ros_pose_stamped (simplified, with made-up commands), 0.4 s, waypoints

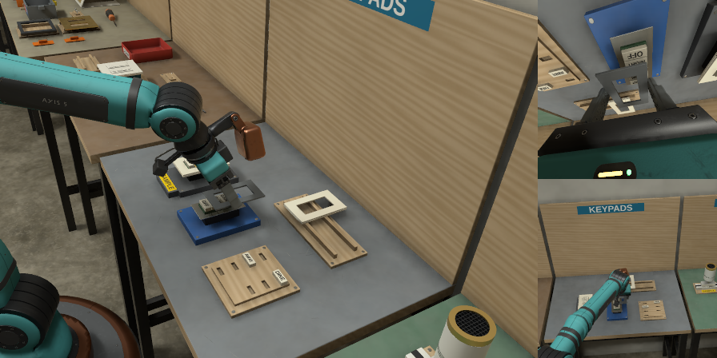R 435 -290 85, 40 -13 -90, 29 96 -1, 67. Camera -109 -909 670, 61 57 -55, 70 -71 4
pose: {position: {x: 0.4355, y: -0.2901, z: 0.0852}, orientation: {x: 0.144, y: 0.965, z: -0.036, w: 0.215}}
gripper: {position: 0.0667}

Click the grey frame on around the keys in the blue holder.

pose: {position: {x: 0.4171, y: -0.2614, z: 0.0724}, orientation: {x: 0.145, y: 0.965, z: -0.032, w: 0.215}}
gripper: {position: 0.0567}
